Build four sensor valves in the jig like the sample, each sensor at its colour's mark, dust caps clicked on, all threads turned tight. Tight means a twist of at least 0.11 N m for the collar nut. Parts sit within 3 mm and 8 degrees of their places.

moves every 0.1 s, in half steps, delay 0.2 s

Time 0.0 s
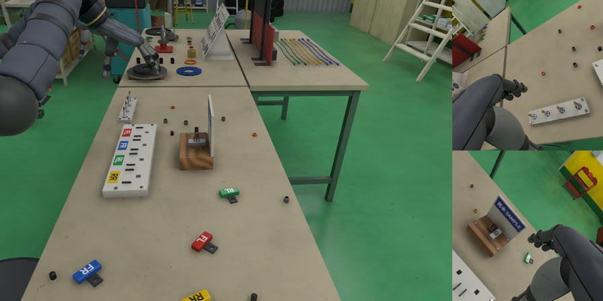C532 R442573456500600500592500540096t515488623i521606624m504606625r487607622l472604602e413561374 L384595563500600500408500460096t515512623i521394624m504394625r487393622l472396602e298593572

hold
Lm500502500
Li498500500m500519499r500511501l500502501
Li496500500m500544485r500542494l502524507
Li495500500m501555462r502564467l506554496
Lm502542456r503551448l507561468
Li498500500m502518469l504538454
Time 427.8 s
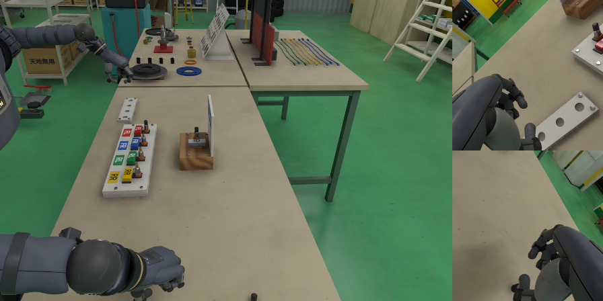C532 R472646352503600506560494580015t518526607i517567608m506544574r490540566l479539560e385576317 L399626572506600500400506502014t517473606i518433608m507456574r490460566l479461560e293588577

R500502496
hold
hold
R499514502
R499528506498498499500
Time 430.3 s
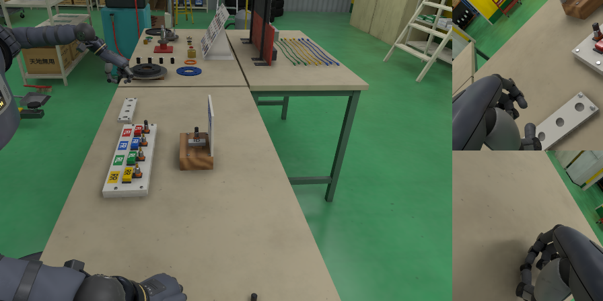C532 R473657348504600504559494581001t518534606i519556608m506544573r490540565l478539558e388578319 L399626572505600500400505502014t517473606i518433608m507456574r490460566l479461560e293588577

R500494500m500500497r500500497
R502486501m500500497l500500498
R501474503m500500497r500500497l500500498
R499462506
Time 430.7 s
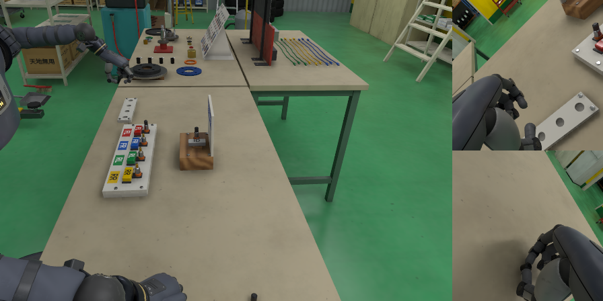C532 R473656348504600504559494581001t518534606i519556608m507544569r490540561l479540555e388578318 L399626572505600500400505502014t517473606i518433608m507456574r490460566l479461560e293588577

R494444517t502517490m500500497r500501497l500501498
R488432535
R481432558m500500497l500501498
R475442579m500501498r499501498
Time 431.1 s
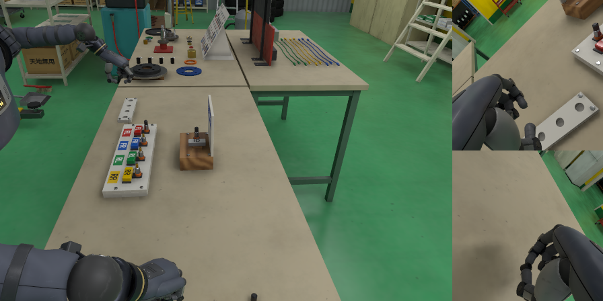C532 R473647351504600504559494581001t518534606i519556608m507544566r490541558l479541553e386576317 L399626572505600500400505502014t517473606i518433608m507456574r490460566l479461560e293588577

R471458593
R470470599
R468482602501500503500
R467490604
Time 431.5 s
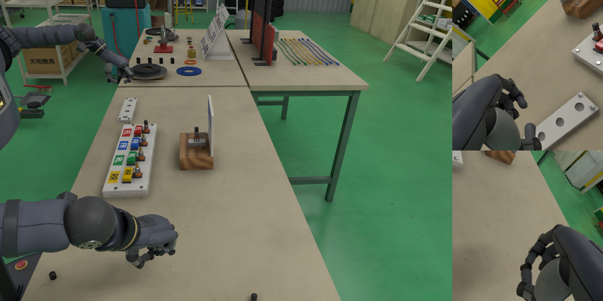C532 R467636368504600504559494581001t518534606i519556608m507545563r490542556l478541551e382574316 L399627572505600500400505502014t517473606i518433608m507456574r490460566l479461560e293588577

R467496604
R467498604
R467500604
R467500604
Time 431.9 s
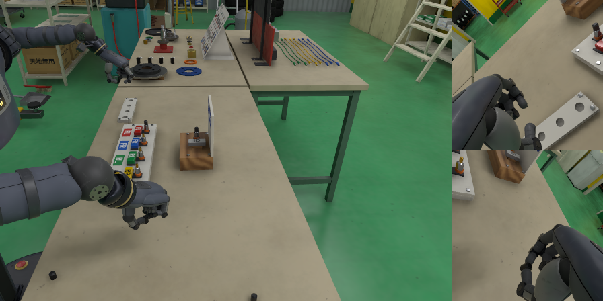C532 R460634390503600504559495581001t518534606i519556608m507545563r490542556l478541551e385575317 L399626572505600500400505502014t517473606i518433608m507456574r490460566l479461560e293588577

R467500604e557510526
R467500604e563512534
R469500605501500498500e570516543
R467504604e572526551
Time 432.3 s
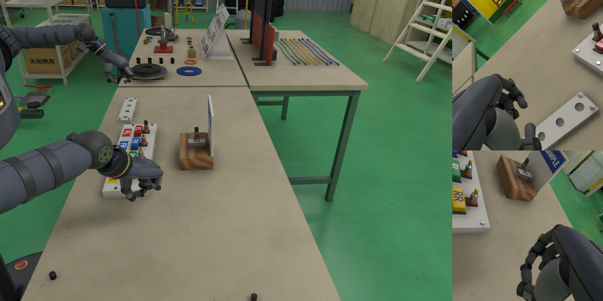C532 R453634412503600504559495581001t518534606i519556608m507545563r490542556l478541551e395578322 L399626572505600501400505502014t517473606i518433608m507456574r490460566l479461560e293588577

R468504602e575528562
R466508601e575526569
R470510594e568528572
R473510582
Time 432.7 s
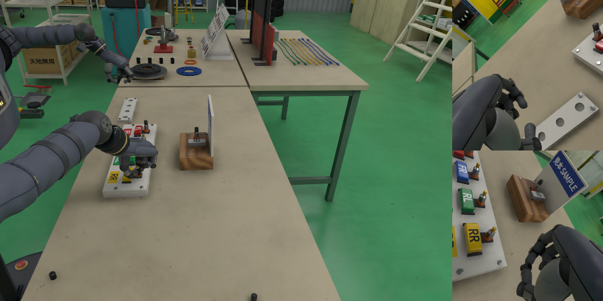C532 R446635437503600504559495581001t518534606i519556608m507545563r490542556l478541551e415584336 L399626572505600501400505502014t517473606i518433608m507456574r490460566l479461560e293588577

R480508560
R487506537
R494504517
hold
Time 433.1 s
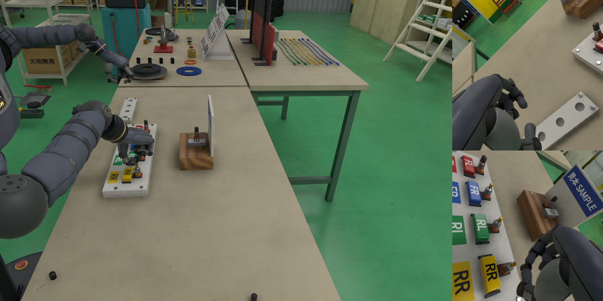C532 R442636450503600504559495581001t518534606i519556608m507545563r490542556l478541551e423589346 L399627572505600500400505502014t517473606i518433608m507456574r490460566l479461560e293588577

R500500500
hold
R500500500
R498506503
R497512505
R498514503
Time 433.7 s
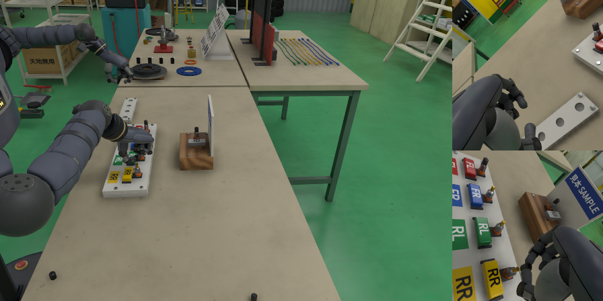C532 R441637452503600504559494581001t518534606i519556608m507545563r490542556l478541551e425590349 L399627572505600500400505502014t517473606i518433608m507456574r490460566l479461560e293588577

R497512501
R498510499
R500508500
R500510500
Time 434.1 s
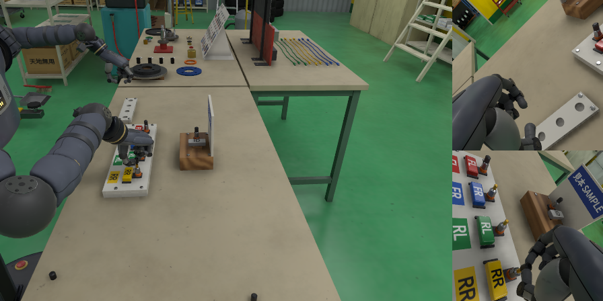C532 R441639453503600504559494581001t518534606i519556608m507545563r490542556l478541551e425591349 L399627572505600500400505502014t517473606i518433608m507456574r490460566l479461560e293588577

R500514500
R498516499
R500516500
R500516500
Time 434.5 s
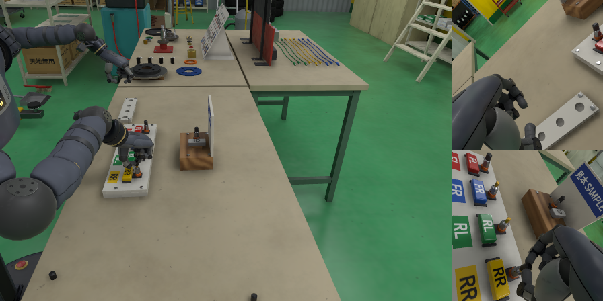C532 R441642453503600504559494581001t517534606i519556608m507545563r490542556l478541551e424592349 L399627572505600500400505502014t517473606i518433608m507456574r490460566l479461560e293588577

R498516499
hold
hold
Rt503516492i504483489r500501500
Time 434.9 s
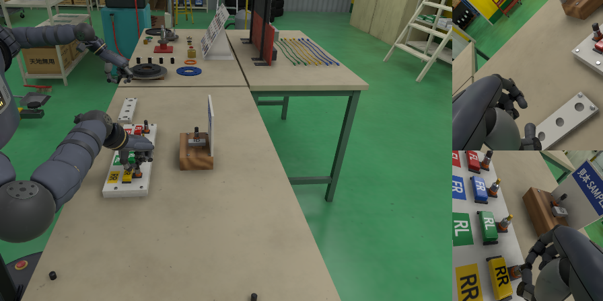C532 R441643453504600505559494581001t517534606i519556608m507545563r490542556l478541551e424593349 L398626572506600500400506502014t517473606i518433608m507456574r490460566l479461560e293588577

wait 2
R498504499
R498498499
R498494499
R498492499
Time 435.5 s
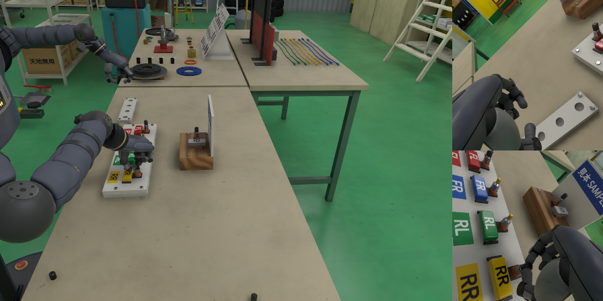C532 R441644453504600505559494581001t517534606i519556608m507545563r490542556l478541551e424594349 L398627572506600500400506502014t517473606i518433608m507456574r490460566l479461560e293588577

R500492500
hold
hold
hold
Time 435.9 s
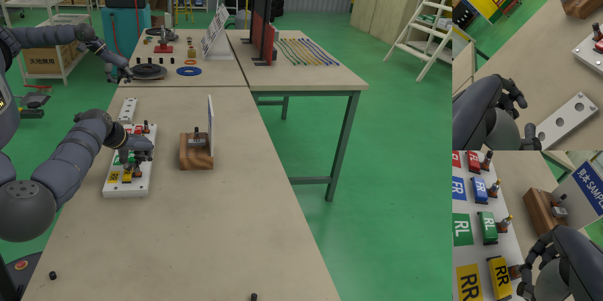C532 R441642452503600505559494581001t518534606i519556608m507545563r490542556l478541551e424593349 L399626572505600500400505502014t517473606i518433608m507456574r490460566l479461560e293588577

R500502500
R500506500
R500508500
R500506500
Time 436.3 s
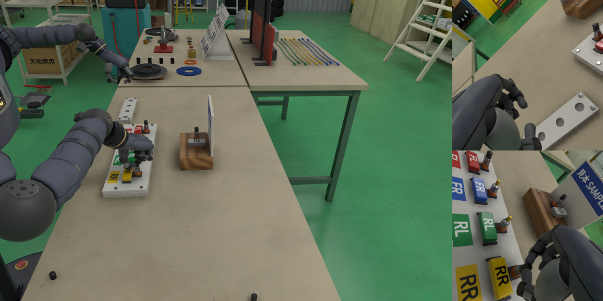C532 R441643452504600504559494581001t518534606i518556608m507545563r490542556l478541551e424593349 L399626572506600500400505502014t517473606i518433608m507456574r490460566l479461560e293588577

R498504499
hold
R498504499499498502500
hold
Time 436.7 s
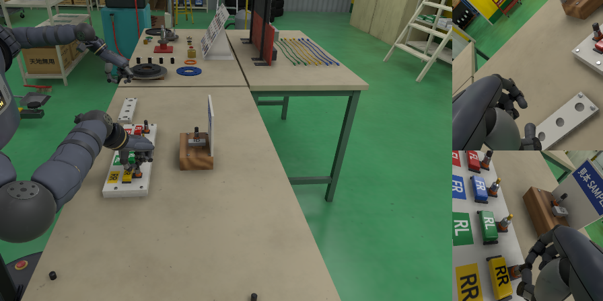C532 R441643453504600505559494581001t518534606i518556608m507545563r490542556l478541551e424594349 L399626572506600500400505502014t517473606i518433608m507456574r490460566l479461560e293588577

hold
Rt502512494i503487492
Rt501504498i501495497
Rt500499500i500501500
R498502499500502500500t500498500i500502500
Rt500496501i500503500
Rt500495501i500504500
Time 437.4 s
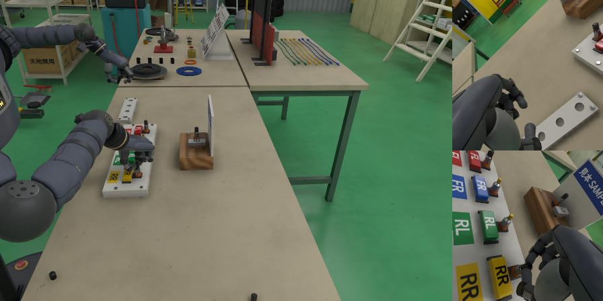C532 R441644452503600504558495581002t518534606i518557608m507545563r490542556l478541551e424593349 L399627572505600500400505502014t517473606i518433608m507456574r490460566l479461560e293588577

R500492500500498500500t499492500i498511499m500499505r500499502l500500503
R500482500t500496500i499508500m500500506r500498506l500499503e504484498
R501464491m500500506r500500505l501498506e500474488
R500454477t500501500m500500506r500499503e491468473
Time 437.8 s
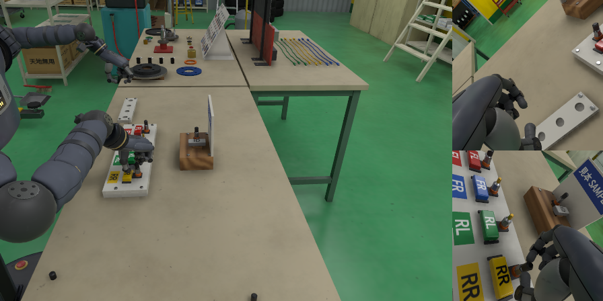C532 R441643452503600504558495581011t518528607i518563608m507544564r490542557l478541552e424593349 L399627572505600500400505502014t517473606i518433608m507456574r490460566l479461560e293588577

R502464443500498500500m500499505r500500502l500500503
R503480411500496500500r500500502l500500502
R505492393500496500500r500500502l500500502
R505498388500496500500r500500502
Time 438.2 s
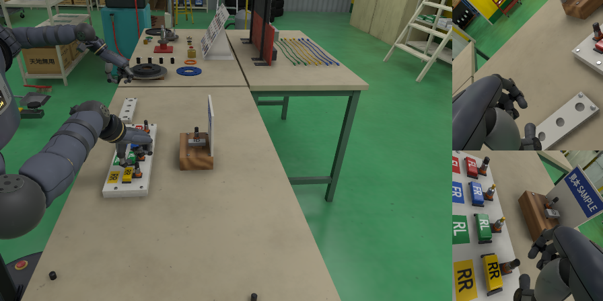C532 R441636447503600504558495582014t517526607i517568608m507544572r490541562l479539557e421587344 L399627572505600500400505502014t517473606i518433608m507456574r490460566l479461560e293588577

R500500390500494500500r500500502
R495500389500494500500r500500502
R487500391500494500500m500500501r500499501
R480500391501494503500
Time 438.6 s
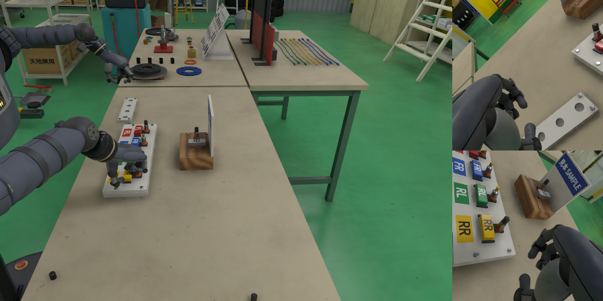C532 R441635423504600504555494583014t517527607i517568608m507543574r490541565l478539559e401581325 L399626572505600500400505502014t517473606i518433608m507456574r490460566l479461560e293588577

R469500394499492502500
R459500398500492500500
R447502402500492500500e380470485
R443504406500494500500
